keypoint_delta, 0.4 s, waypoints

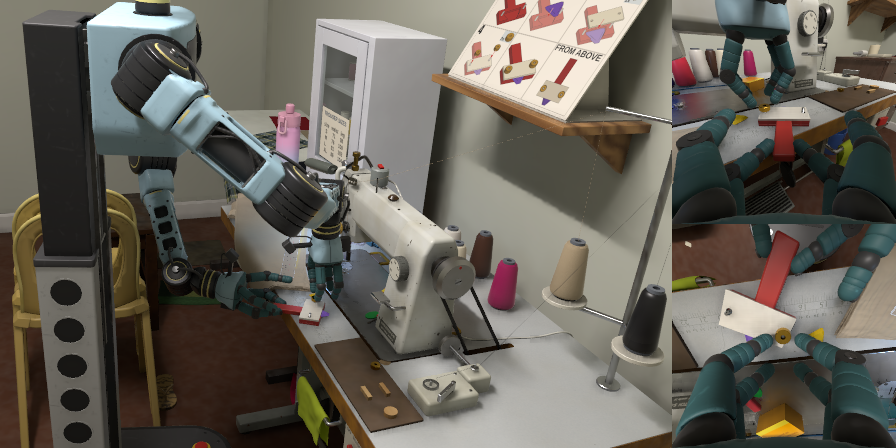R 32 699 1275, 5 100 1, -27 0 96, 21, tips 19 -19 131, 19 19 131, -19 19 131, -19 -19 131. L -62 714 1249, 99 8 -15, -15 0 -99, 112, tips 19 70 129, 19 -59 132, -19 -18 131, -19 18 131. Base. Camera 738, 3 39 92, 100 -8 0

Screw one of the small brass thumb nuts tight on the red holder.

R492500508524500538457500482t500500500i500500500m500500500r500500500 L500499498501501507497502499t500499500i500501500m500513495r500487495 B500500500
